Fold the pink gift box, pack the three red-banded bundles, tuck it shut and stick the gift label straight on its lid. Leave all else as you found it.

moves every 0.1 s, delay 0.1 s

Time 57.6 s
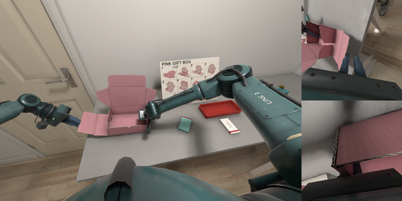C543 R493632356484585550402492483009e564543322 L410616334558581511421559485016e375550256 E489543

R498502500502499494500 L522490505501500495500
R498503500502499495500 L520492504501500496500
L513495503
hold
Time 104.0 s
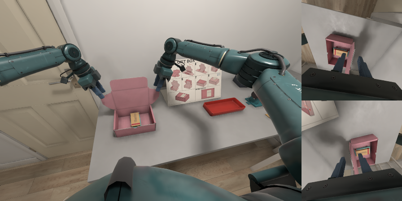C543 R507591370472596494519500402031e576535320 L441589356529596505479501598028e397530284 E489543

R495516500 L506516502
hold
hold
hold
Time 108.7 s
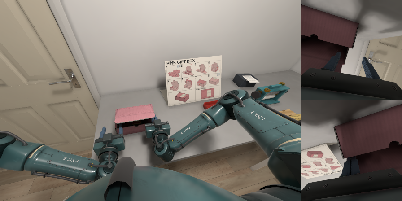C543 R503614345481521596402495482002e574563315 L450609323478523595403504477075e393567273 E489543

L458496495491502501535e457482458
L469495503482503502500e466466473
L481495510474505503500e477459486
L488496513469506503500e484463491
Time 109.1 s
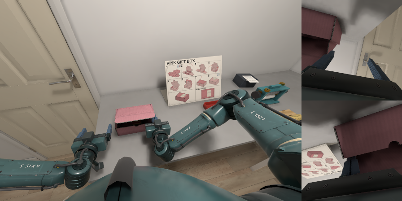C543 R503614345481521596402495482002e574563315 L436607323482544588402497481110e379555260 E489543

L491494514467507502500e491464497
L493494513467507502500e496466504
L497493520468511499500e502471509
L503493528470515494500e505482512
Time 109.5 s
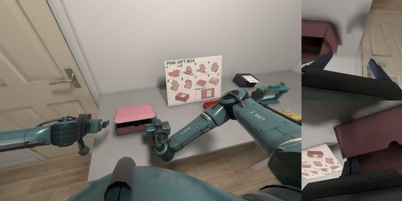C543 R503614345481521596402495482002e574563315 L433604330490579560401490497110e376541261 E489543

L507492533472518490500e511496518
L508491534473519490500e519499528
L517493532476517488500
L532497530483513487500
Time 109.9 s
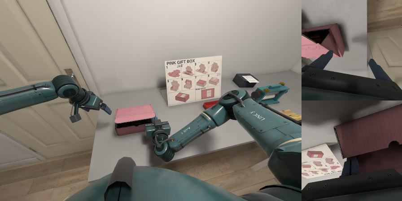C543 R503614345482521596402495482002e574563315 L437600345515596525403510523110e384539272 E489543

L544502528489510487500
L548505527492508487500
L549506526493506487500
L549508524494505489500e546512527
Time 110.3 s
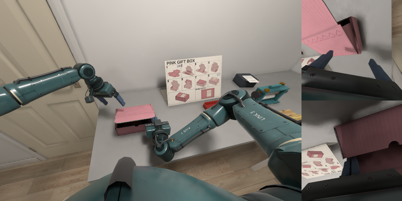C543 R503614345482521596402495482002e574563315 L457601356537593508411532532110e401545286 E489543

L549514519496503492500e547511525
L548520513
L539525504500500500500
L524526496
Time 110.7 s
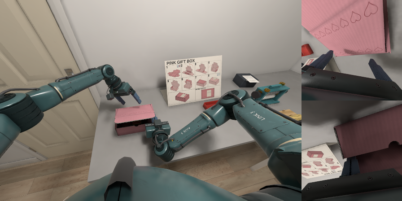C543 R503614345482521596402495482002e574563315 L477609362543590503415540534110e419550294 E489543

L510520494
L504513495
hold
hold
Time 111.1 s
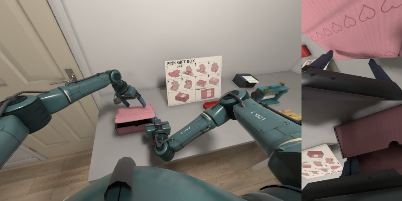C543 R503614345482521596402495482002e574563316 L479612362541591506414537534110e420551295 E489543

R501503501499501499540 L503511496497500497500
R501503500499501499540
R500502500499501499540
R500501499499500499540
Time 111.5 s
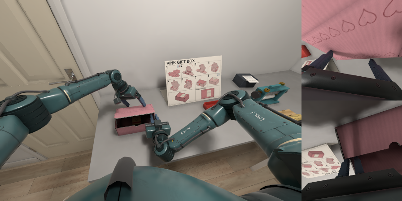C543 R503614345483521596402495483024e574564316 L479612362541591506413536534110e420551295 E489543

R501500497499500500540
R502498492499500500540e506507495
R507493481500500500540e514514490
R514489474500500500539e523516485
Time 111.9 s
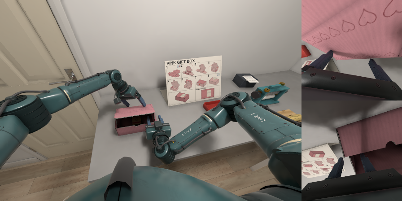C543 R504613340483522596402496483060e577567314 L479612362541591505413537534110e420551295 E489543

R529490485e540509480
R543494501499500500500
R544498510495500499500
R534500514488500498500
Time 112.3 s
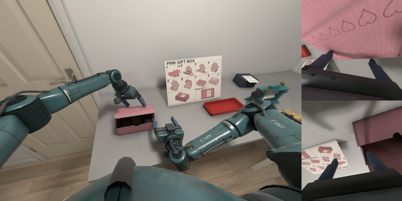C543 R520610338483526595402496483090e595565306 L479611362541591505413537534110e419551295 E489543

R520504517478499495500e528465494 L503513496498500500500
R508505517471499494500e516463501 L503515496499501503500
R502505516467499493500e507464505 L503516496499501506500
R500504512467499493500e502467507 L503517496499500508500
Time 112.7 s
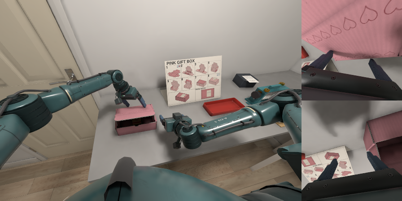C543 R525612345486561578401499483090e604550305 L479613362534594507411530535110e421550296 E489543

R497497495466499494500e495468509 L502518496500500508500
R493491476466499494500e489470511 L501518496500500508500
R486490467469499494500 L501518497499499507500
R479492466472499494500 L500517497498499506500
